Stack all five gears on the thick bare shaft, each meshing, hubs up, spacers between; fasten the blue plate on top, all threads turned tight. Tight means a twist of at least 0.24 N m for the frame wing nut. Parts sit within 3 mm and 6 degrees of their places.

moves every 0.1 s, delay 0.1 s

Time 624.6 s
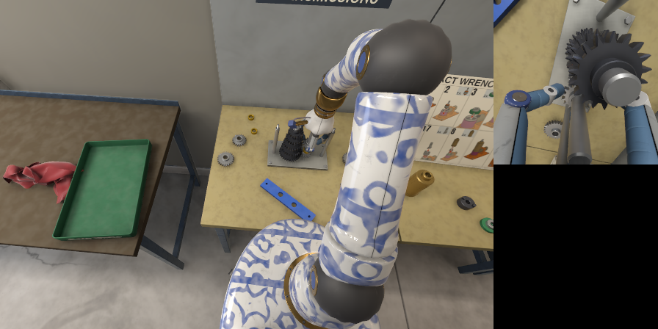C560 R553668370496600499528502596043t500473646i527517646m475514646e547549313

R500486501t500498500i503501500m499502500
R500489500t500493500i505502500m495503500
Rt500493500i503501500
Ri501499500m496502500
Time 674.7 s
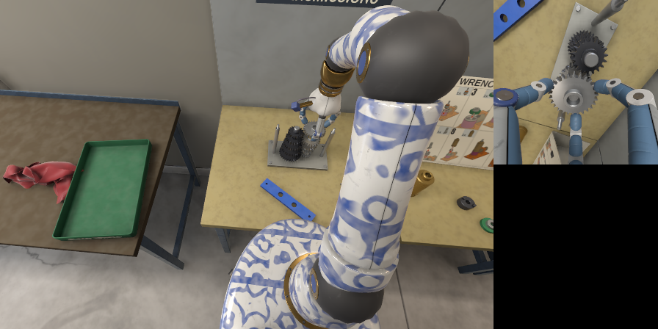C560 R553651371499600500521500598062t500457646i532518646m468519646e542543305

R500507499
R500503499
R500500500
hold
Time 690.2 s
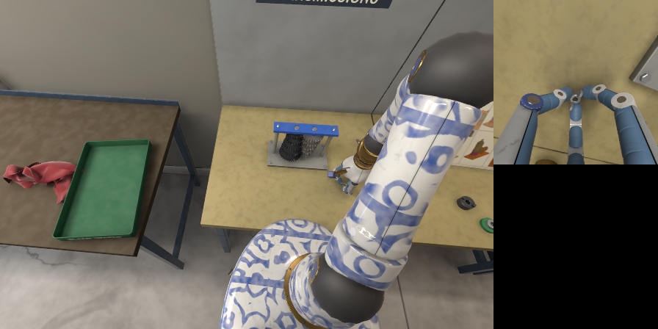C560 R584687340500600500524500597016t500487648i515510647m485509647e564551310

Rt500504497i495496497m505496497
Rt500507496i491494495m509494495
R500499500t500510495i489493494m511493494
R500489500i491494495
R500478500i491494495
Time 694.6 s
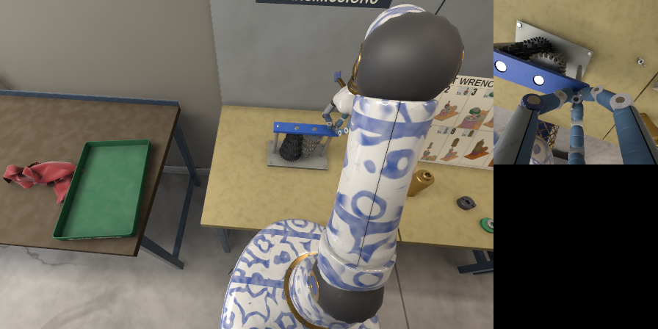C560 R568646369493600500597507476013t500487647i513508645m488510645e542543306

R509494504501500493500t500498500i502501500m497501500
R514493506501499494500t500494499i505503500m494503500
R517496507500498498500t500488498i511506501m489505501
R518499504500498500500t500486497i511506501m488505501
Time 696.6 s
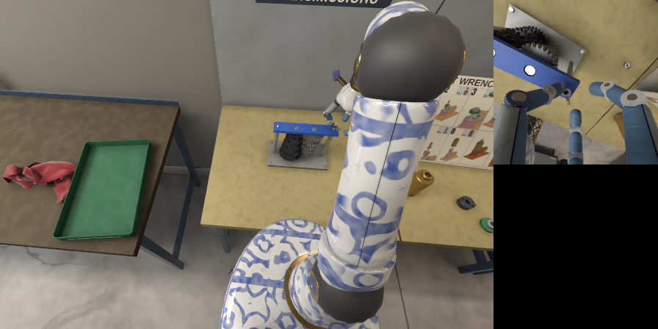C560 R572644371500600500600500491044t500469648i526515646m474515646e543544306

R516500504500498500500
R515500498500498500500t500502499
R513500493501498500500
R509500488501498500500t500506498
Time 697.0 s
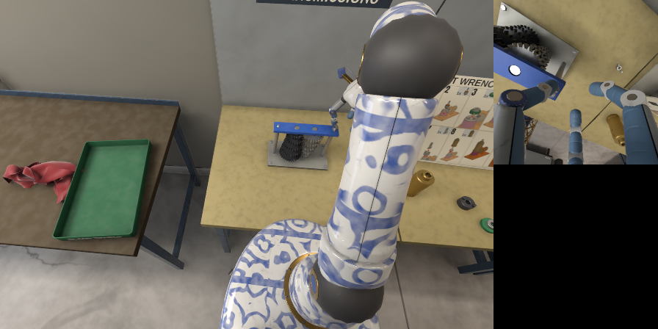C560 R578644372499600500600501495048t500464648i526515646m474515646e545545307

R505500485500498500500t500507498
R499500481499497500500t500508498
R493500485499496500500t500506498
R488500491499497500500
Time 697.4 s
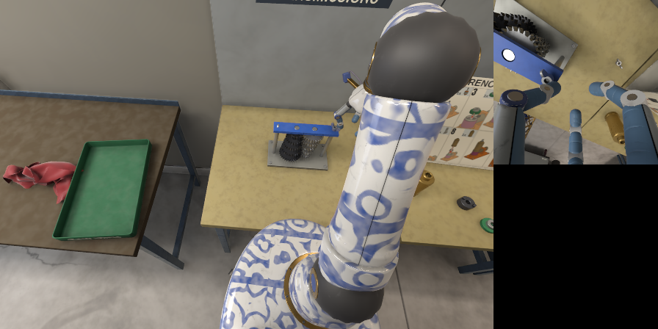C560 R579644367499600501600501497042t500472646i526515646m474515646e545542303

R485500496500497499500t500500501
R485500502500497499500t500497501
R486501507499497500500t500495502
R490501513t500493502
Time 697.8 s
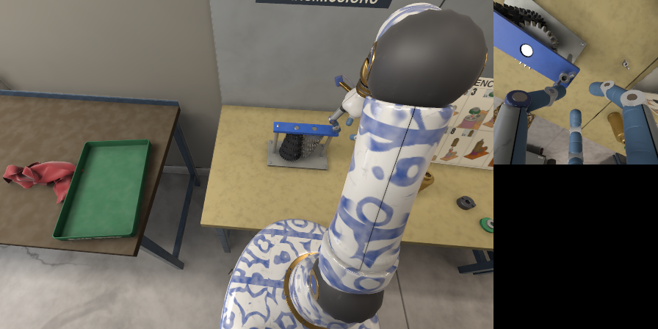C560 R573644366500600501600500502039t500476645i526515646m474515646e543541302

R494500515500498500500t500492502
R498500511t500492502
Rt500493502
hold
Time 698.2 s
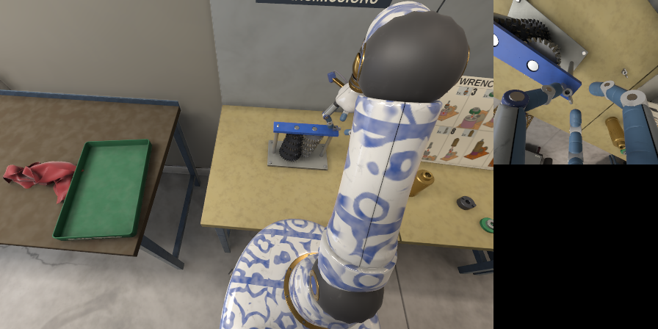C560 R571644370500600500600500504044t500469647i526515646m474515646e543543305

Rt500498501
R500500502500499500500t500501500
R504500507500496500500t500503499
R508500512500492500500
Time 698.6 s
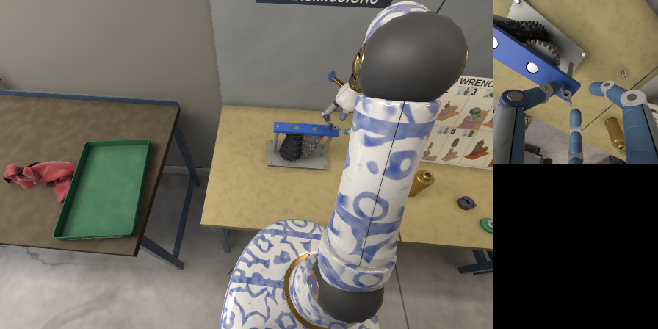C560 R571644371500600500600500506046t500467648i526515646m474515646e543544306

R512500512500490500500t500504499
R515500507501490500500t500504499
R515499501501490500500t500505499
R513500495500489500500
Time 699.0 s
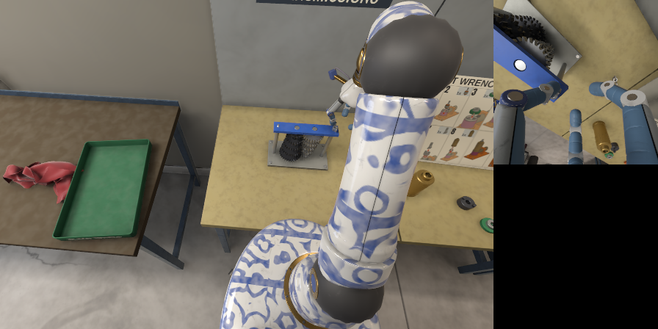C560 R576644375500600501598500520046t500467647i526515646m474515646e546545308

R509500490500489500500t500506498
R504500486500490500500t500506498
R498500486500489500500
R491500488500489500500t500501500
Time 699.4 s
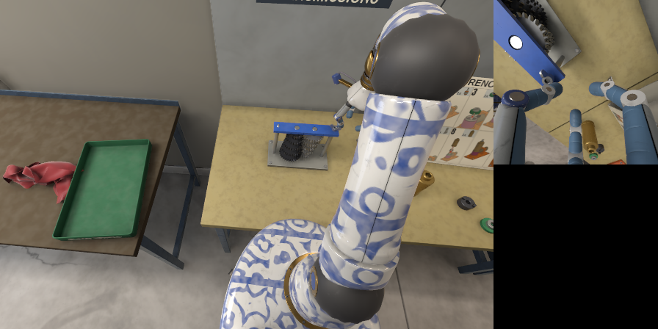C560 R579644371500600501594500535041t500474645i526515646m474515646e548543305

R486500493500489500500t500498501
R483500499500489500500t500496501
R483500506499489500500t500494502
R485500512499490500500t500493502
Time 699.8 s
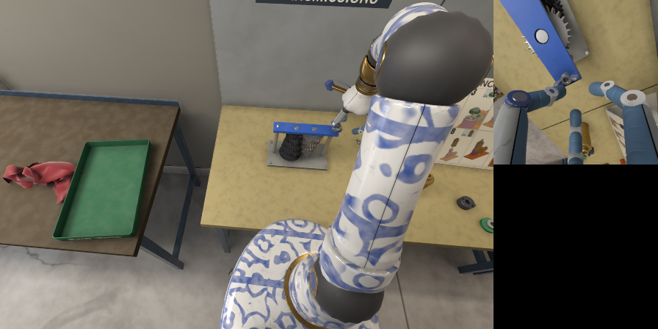C560 R573644369500600501587500549039t500476644i526515646m474515646e546542303

R490500516500490500500t500492502
R494501518500490501500t500491503
R499501519500490501500t500490503
R504501519501490500500t500492503
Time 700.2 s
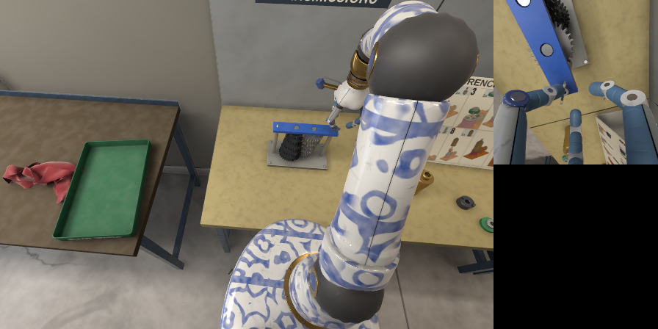C560 R570644375499600500578501562044t500469647i526515646m474515646e546545308

R511500511501490500500
R514500504501490500500t500502500
R513500497501490500500t500505499
R512500490500489500500t500507498
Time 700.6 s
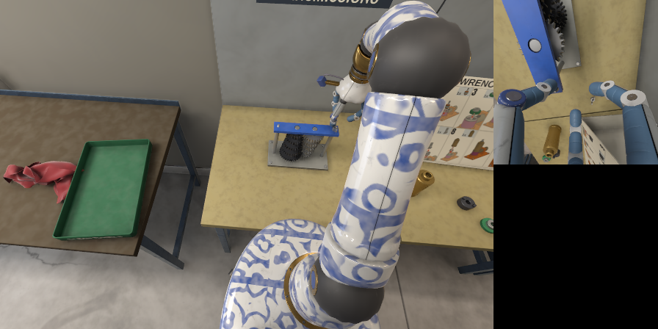C560 R574644379499600501568500573049t500462649i526515646m474515646e550547309

R511501483500488499500t500508498
R510501479499488498500t500507498
R497501483499488499500
R487501490499489500500t500499500
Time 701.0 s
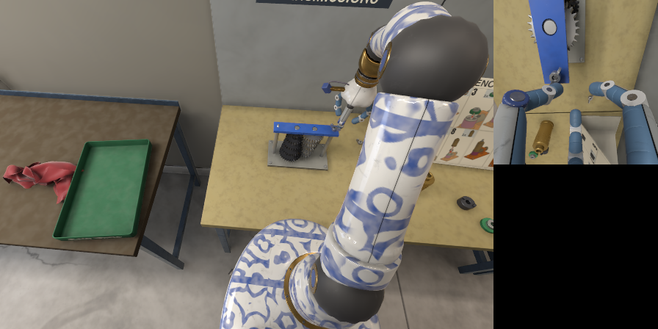C560 R575645374499600501556500583041t500474646i526515646m474515646e550544305

R484501494500493500500t500496501
R484501500500499500500
R488501505500507500500t500494502
R494501509500515500500t500493502
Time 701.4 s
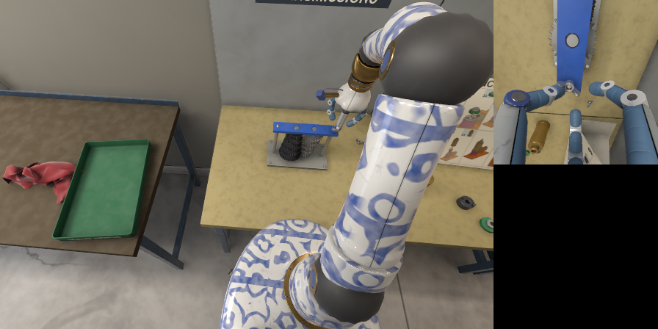C560 R570645372499600501551500586041t500474645i526515646m474515646e548543305

R499500512500519500500
R501501514500520500500t500496501
R503501514501520500500
R505501513502520500500t500503500
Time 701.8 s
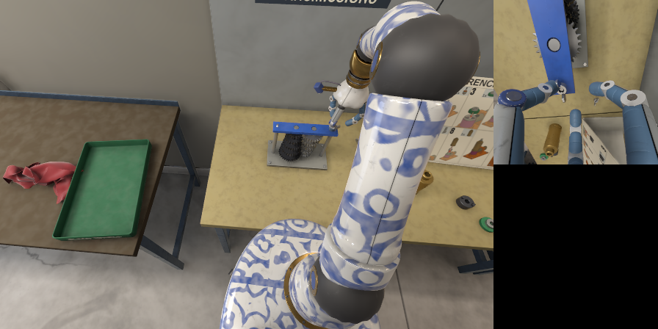C559 R571645375500600499570501571048t500463648i526515646m474515646e547545308

R506502512502518500500t500508499
R506502511502516500500t500513498
R505502510502514499500t500517497
R504502510502512499500t500522497
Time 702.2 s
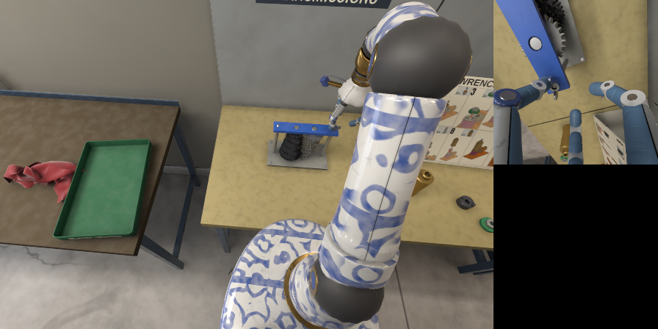C559 R575645376499600499583502556054t500454649i526515646m474515646e548546310

Rt500526496
Rt500528494
Rt500531493
Rt500534492
